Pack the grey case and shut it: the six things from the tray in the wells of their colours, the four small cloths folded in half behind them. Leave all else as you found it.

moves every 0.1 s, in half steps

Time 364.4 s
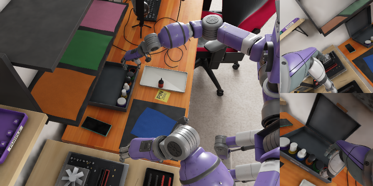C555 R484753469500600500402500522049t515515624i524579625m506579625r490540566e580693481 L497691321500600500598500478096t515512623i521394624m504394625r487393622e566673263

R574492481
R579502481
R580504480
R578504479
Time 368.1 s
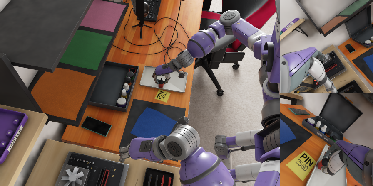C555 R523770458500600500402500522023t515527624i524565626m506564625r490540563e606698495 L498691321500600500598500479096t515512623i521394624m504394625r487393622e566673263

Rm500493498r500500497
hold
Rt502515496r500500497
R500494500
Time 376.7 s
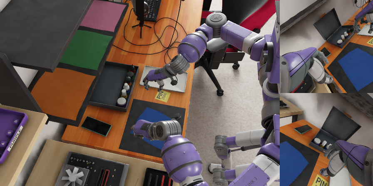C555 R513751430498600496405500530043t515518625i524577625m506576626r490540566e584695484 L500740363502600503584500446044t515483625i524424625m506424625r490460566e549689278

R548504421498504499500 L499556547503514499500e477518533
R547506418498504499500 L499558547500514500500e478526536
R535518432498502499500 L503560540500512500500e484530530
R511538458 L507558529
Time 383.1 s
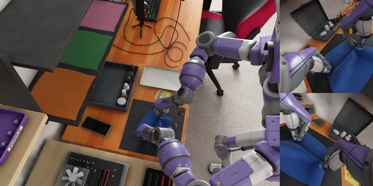C555 R520777409498600495405500532000t516543622i523557624m506559625r490543556e576711470 L503777378503600504578500437000t515455625i525449626m506444625r490460566e545708292

Ri499493498 Lt503476490i496513495m499513495
Lt503477490r500500497
Rm499490496 Li496512495r500500497
Lt502478490
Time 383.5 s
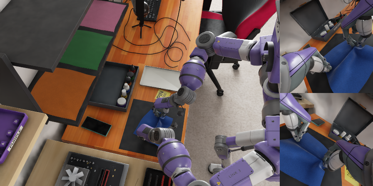C555 R520777409498600495405500532000t516543622i523557624m506559625r490543556e576711470 L503777377503600504578500437000t515452624i526452625m506449624r490460562e545708292

Lm499509496r500500497
Rt502514494 Lr500499497
Li495511495
Lr500499497
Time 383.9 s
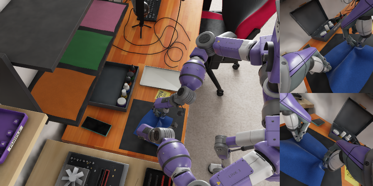C555 R520777409498600495405500532000t516543622i523557624m506558625r490543556e576711470 L503777378503600504578500437000t515451624i525452625m504450624r490459559e545708292

Lr500499498
Lt503480491r500499498
Lr500499499
Lr500499499
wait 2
Rt501510496i500495498m500493496 Lt502484494i497507497m501506497r500500501
Rt500496500i501505500m500503499r500498504 Lt501503500i500495501m501493500r500501504
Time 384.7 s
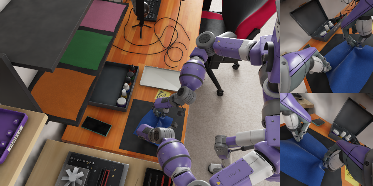C555 R520777409498600495405500532000t516543622i523557624m506558625r490543556e576711470 L503777378503600504578500437000t515451624i525452625m505450624r490457556e545708292

Rt500479502i501517501m501515500r500499505 Lt500523501i500479501m501478501r500503507
Rt499473503i501520502m500518501r500497507 Lt500531501i500476501m501474502r500501506
Rt499476502i500517501m500519502r500498507 Lt501533500i500476500m501478501r500501506
Rt499482501i500513500m500516501r500499505 Lt501529498i498478498m501484500r500500504
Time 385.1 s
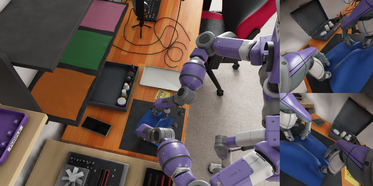C555 R520777409498600495405500532035t515523624i524574626m506571624r490540563e576711470 L503777377503600504578500437031t515475625i525430626m506428625r490459563e545708292

Rt500487500i500509500m500513501 Lt501521497i497484497m501489500
Rt500489500i500503500m501511501 Lt500514497i497489497m501492500
Ri500498500 Lt499504500i500499501m500495501
Rt500500501i500499500m500505501 Lt500487501i501508501m500503500r500500499
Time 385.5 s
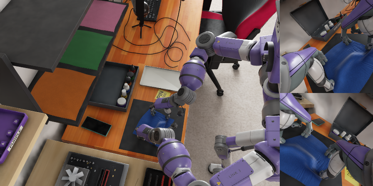C555 R520777409498600495405500532054t515511624i524581625m506580624r490540566e576711470 L503777377503600504578500437063t516495622i522414623m507420624r490459566e545708292

Rt501513500i500497500m500498501r500500499 Lt500476500i501514501m499509499r500500497
Rt501522498i499494500m500493500r500500497 Lt501474499i500513500m499510499
Rt502528495i499491499m500489499 Lt501482498i500509500m499509499r500500497
Ri499492499r500500497 Lt501490498i500507499m500508499r500500497
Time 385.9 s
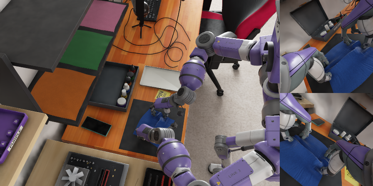C555 R520777409498600495405500533032t516529623i523575625m507577625r490540564e576711470 L503777377503600504578500437026t516469622i523428625m506430623r490459563e545708292

Rt500508498i500495499m499491499r500500497 Lt500498500i500507499m500505500
R503502499t499498501m500495500 Lt499503501i500505500m500503501r500500497
Rt499494502i501500500r500500497 Lt499505502r500499497
Rt499494503m500499501r500500497 Lt499505502
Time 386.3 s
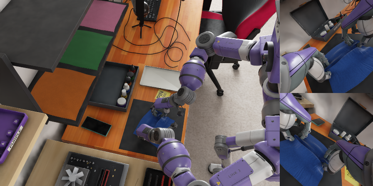C555 R520777409498600495405500532020t516535622i523570624m506570624r490540561e576711470 L503777377503600504578500437020t516469622i523433624m506434624r490459559e545708292

Rt500495502r500501498 Lm500500501r500499499
Rt500496502i500501501 Lr500500501
Rr500501502 Lt500503501r500500503
Rr500500503 Lr500501503
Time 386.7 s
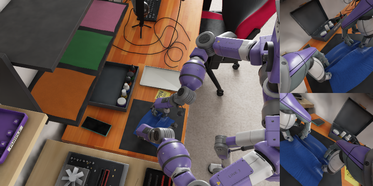C555 R520777409498600495405500532025t515531624i524571625m506570625r490541559e576711470 L503777377503600504578500437022t515471624i523434625m506435624r490458559e545708292

Rr500500503 Lr500501503
Rr500500503 Li500500501r500501503
Rt500498500
Lr500500502
Rr500499501 Lm501501501
Rr500499501
R501502498t500498501 Li501500500r500500501
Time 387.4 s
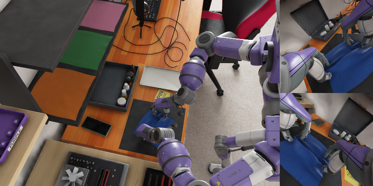C555 R520777409498600495405500532026t515530624i523571625m506570625r490540564e576711470 L502777377503600504578500437022t516472624i524434625m507436625r490460564e545708292

Rr500500501 Li501501500
hold
Li500501500
Lt499500500
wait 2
R500498500 L503498499
R500496500 L503496499
R500492500 L500492500m500501500
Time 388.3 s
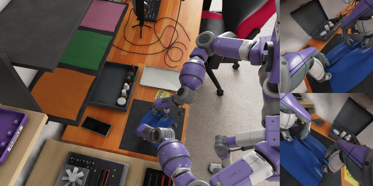C555 R520777409499600495405500532027t515529625i523571625m506570625r490540565e576711470 L503777377503600504578500437022t515472624i524435626m507436625r490460565e545707292

R500488500 L497488501t500503500i500497500m500496500r500500501
R500484500t500493501i500505501m500506501r500500501 L500484500t500508500i500491500m500490500
R500480500t500480501i500515501m500517501 L500480500t500513500i500486500m500485500r500500501
R500478500t500473500i500521500m500523500r500500501 L500478500t500517500i500483500m500483500
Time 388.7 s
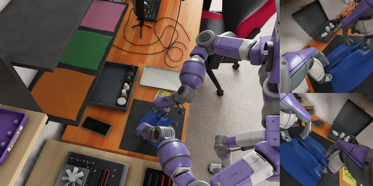C555 R520774409498600495405500532040t515522626i523577626m506576626r490540565e576709471 L503773377503600504578500437037t515479624i524427626m507427625r490460565e544706291

R500476500t500477499i500517499m500519500r500500501 L500478500t500518500i500482500m500482500
R500476500 L500478500t500516500i500484500m500484500
R499480502t500495499 L500480500
R499488502 L500486500
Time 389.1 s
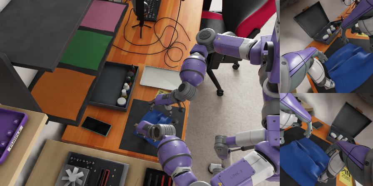C555 R520769409498600495405500533079t515500625i524594625m506594626r490540566e575707472 L503769377503600504578500437077t515499624i524407626m507407625r490460566e544704290

Lt500502500
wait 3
Lt500501500i499498500m499499500r500501501
Lt500505500i499494500m499496500r500502514
Lt500509499i498491499m498492500r498488541
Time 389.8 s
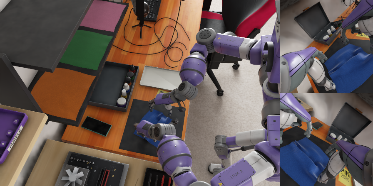C555 R520768409498600495405500532080t515500624i524594625m506595626r490540566e575707472 L503768377503600504578500437084t515502624i523403626m506404625r490461569e544703290

Lt500510499i498491499m498490500r497456553
Lm498492500r497439541
Lr499450516
Lr501471501
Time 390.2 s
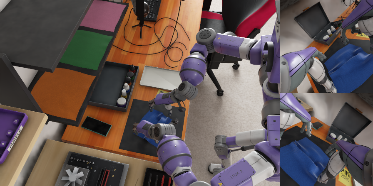C555 R520768409498600495405500532080t515500624i524594625m506595626r490540566e575707472 L503768377503600504578500437096t515512623i521396625m504394626r487407624e544703290

Lr501487498
Lr500493499
Rt500498500i500502500r500500501
Rt500495500i499506500m499504500r500498513
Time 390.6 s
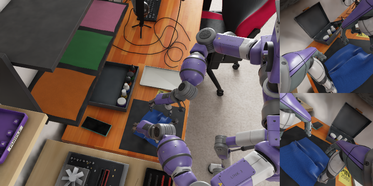C555 R520768409498600495405500532080t515499624i524594625m506595626r490540566e575707472 L503768377503600504578500437096t515512623i521396625m504394626r488394622e544703290

Rt500491500i498509500m499508500r499507537
Rt500491499i498508499m498510500r497544553
Rt500493499i498506499m499508500r498561542
Rr499553518
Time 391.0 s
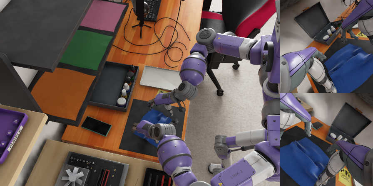C555 R520768409498600495405500532096t515489623i521604625m504605626r488575621e575707472 L503768377503600504578500437096t515512623i521396625m504394626r487394622e544703290

Rr499531501
Rr500514498
hold
hold
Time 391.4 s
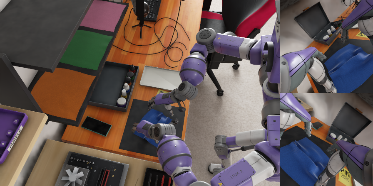C555 R520768409498600495405500532096t515488623i521606624m504606626r488606622e575707472 L503768377503600504578500437096t515512623i521396625m504394626r487394622e544703290

hold
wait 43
R502504496t500509501i500491501m500496499r500495500 L499504502t500492502i500504501m500504500r500504500
R503508495t500515501i500486501m500490499r500490500 L499508502500502500500t500486502i500510501m500510500r500510500
R505510496502500501500t500516501i500485501m500489500r500489500 L501510503499502502500t500485501i500511500m500511500r500511500
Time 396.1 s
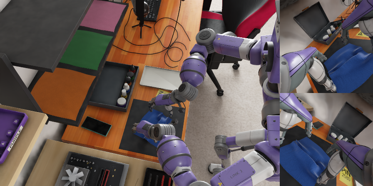C555 R521769408498600495405500532083t515499624i521595625m504599625r488600622e575707471 L502769377503600504577500437085t515502625i521404627m504401626r487401622e544704290

R505508496502498501500t500506500i500495500m500488500r500489500 L501510503501502503500t500489500m500511500r500511500
R506508494t500504500i500496500m499495500r500495500 L501510503t500502500i500500499m500500499r500505500
R506510494502500501500m499495500r500496500 L500510500499502502500t501491500i500504500m500505499r500506500
R505510496502500501500t500505500i500498500m499500500r500496500 L500510500t500498500i500503500m500502500r500501500
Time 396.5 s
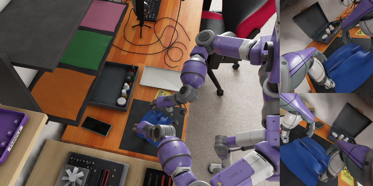C555 R522771407498600496405499532070t515505624i521589625m504591625r488592622e575709471 L502771378502600503576501435071t515494625i521409626m504407625r487409622e544705291

R505510496t500508500i500496500m500498500 L499510502499502502500t500499499i500504500m500505500r500503500
R505510496502498501500t499500500i500499500m500498500 L499510502t500499499i500503500m500503500
R505510496t500498500 L499510502500502500500t501486499i500509500m500506500
R503510495 L500510500500504500500t500497500i500502500m500501500
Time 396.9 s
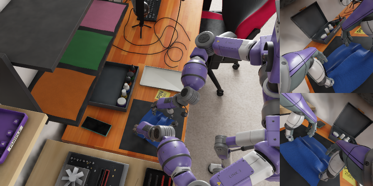C555 R523773406497600497405498531067t515507624i521588625m504589625r488589622e575710470 L502773378501600503575501434058t516487624i521416626m504413625r488411622e544706292

R503510495t500498500 L500510500t500504500i500498500
R504510497 L500510500499500502500i500495500
R502508501 L500510500e498500504
R500508500 L500508500
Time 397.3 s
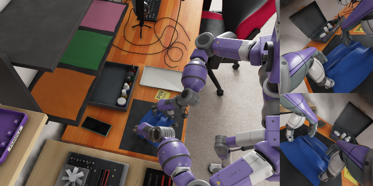C555 R523775406497600497405498531068t515506624i521588625m504589625r488589622e575711469 L502776378500600503575501434067t515494624i521412626m504411625r488411622e544707292

R500510500 L499506502
R500508500 L500508500
R500506500 L500506500
R500504500 L500504500
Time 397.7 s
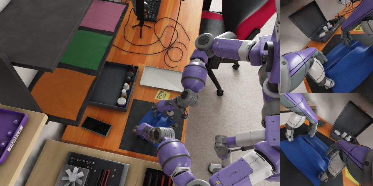C555 R523777406497600497405498531068t515506624i521588625m504589625r488589622e575712469 L502777378500600503575502434068t515494624i521412626m504411625r488411622e544707292

R500504500 L500504500
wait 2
Rt500497500i500503500m500502500r500503500 Lt500503500i500497500m500498500r500498500
Rt500490500i500508500m500508500r500508500 Lt500510500i500492500m500492500r500492500
Rt500483499i500513500m500515500r500512500 Lt500517499i500487500m500487500r500488500
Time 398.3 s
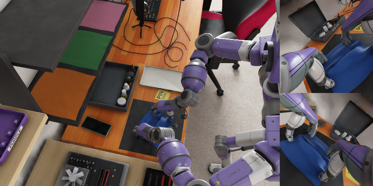C555 R523777406497600497405498531072t515504625i521591625m504591625r488592622e575712469 L502777378500600503575501434072t515496624i521409626m504409625r487409622e544707293

Rt500478496i500515499m501520499r500514500 Lt500522496i500486499m500485501r500487500
Rt500481494m501517499r500511500 Lt500518494m500489500
Rt500492497m501512498 Li500496499m500492500r500494499
Rt500502501m500501500 Lt500499500m500493499
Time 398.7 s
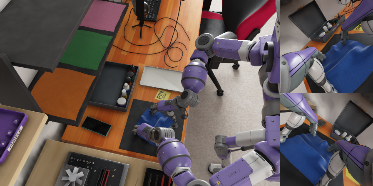C555 R523777406497600497405498531096t515481620i521606624m504612625r488607622e575712469 L502777378500600503575502434096t515519620i521395624m504395626r487395622e544708292

Rt500506503m500495501 Lt500494503
Lr500499500
Rm500496500 Lt500496502m500501500
Lm500503500
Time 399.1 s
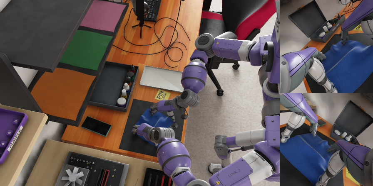C555 R523777406497600497405498531096t515487623i521606624m504607625r488607622e575712469 L502777378500600503575502434096t515513623i521395624m504391625r487393621e544708292

hold
hold
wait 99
R497498501 L500496500502502501500
R495494504502500501500 L500494500
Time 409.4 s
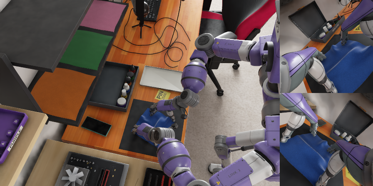C555 R523777406497600497405498531096t515487623i521606624m504606625r488607622e575712469 L502777378500600503574502433096t515512623i521395624m504393625r487393621e544707292

R494492506502502501500 L501494498500502500500
R494494506 L501494498500502500500
R493494505500502500500 L501494498502502501500
R493494505502502501500 L501494498502502501500
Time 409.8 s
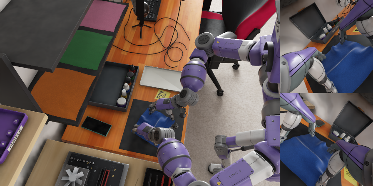C555 R521775407497600498405497532096t515487623i521606624m504606625r488607622e575711469 L502775378500600504573503432096t515512623i521395624m504393625r487393621e545707291

hold
hold
Rt500508501i500493501m500496500r500497500 Lt500497501i500502501m500504501r500503500
Rt500513501i500488501m500490500r500491500 Lt500492501i500508501m500509500r500509500
Rt500516501i500485501m500487500r500488500 Lt500489501i500511501m500513500r500512500
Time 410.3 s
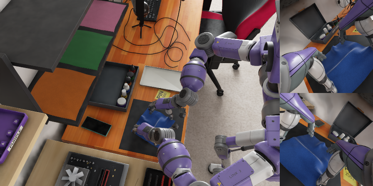C555 R521775408496600499405497532091t515494624i521599625m505602625r488603622e574711469 L502775378500600504573503432096t515509624i521398625m504397625r487397621e545706291

Rt500514500i500488500m499487500r500489500 Lt500488501i500512500m500512500r500512500
Rt500513500i500488500m499487500r500489500 Lt500488500i500511500m500512500r500512500
Rt500506500i500490500m500487500r500489500 Lt500488500i500511500m500512500r500512500
Rt500506500i500495500m500495500r500489500 L500498500t500489500i500510500m500511500r500511500
